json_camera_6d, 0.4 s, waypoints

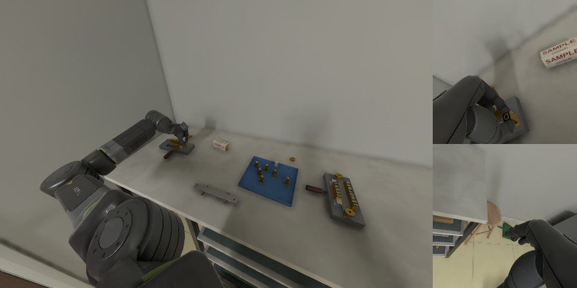R 474 330 -69, 7 82 57, 82 -37 44, 96, tips 15 -12 123, 21 106 124, 4 106 125, -13 107 122, -28 104 102. L -164 -8 759, 10 75 65, -30 65 -70, 2, tips 15 -35 124, 16 -59 125, 6 -45 62, -11 -43 56, -22 -42 51. Base. Head 56 32. Camera 504, -6 -82 -57
{"right": {"position": [0.474, 0.330, -0.069], "rotation": [-0.568, -0.438, 0.697, 0.820, -0.369, 0.437], "gripper": 0.096, "thumb": [0.015, -0.012, 0.123], "index": [0.021, 0.106, 0.124], "middle": [0.004, 0.106, 0.125], "ring": [-0.013, 0.107, 0.122], "little": [-0.028, 0.104, 0.102]}, "left": {"position": [-0.164, -0.008, 0.759], "rotation": [0.950, 0.122, -0.288, -0.297, 0.645, -0.704], "gripper": 0.002, "thumb": [0.015, -0.035, 0.124], "index": [0.016, -0.059, 0.125], "middle": [0.006, -0.045, 0.062], "ring": [-0.011, -0.043, 0.056], "little": [-0.022, -0.042, 0.051]}, "base": [0.000, 0.000, 0.000], "head": [0.969, 0.561]}

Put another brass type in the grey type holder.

{"right": {"position": [0.474, 0.330, -0.069], "rotation": [-0.568, -0.438, 0.697, 0.820, -0.369, 0.437], "gripper": 0.096, "thumb": [0.015, -0.012, 0.123], "index": [0.021, 0.106, 0.124], "middle": [0.004, 0.106, 0.125], "ring": [-0.013, 0.107, 0.122], "little": [-0.028, 0.104, 0.102]}, "left": {"position": [-0.248, -0.029, 0.809], "rotation": [0.924, 0.166, -0.344, -0.364, 0.654, -0.663], "gripper": 0.000, "thumb": [0.016, -0.049, 0.120], "index": [0.018, -0.047, 0.121], "middle": [0.006, -0.045, 0.062], "ring": [-0.010, -0.043, 0.056], "little": [-0.021, -0.042, 0.051]}, "base": [0.000, 0.000, 0.000], "head": [0.969, 0.561]}
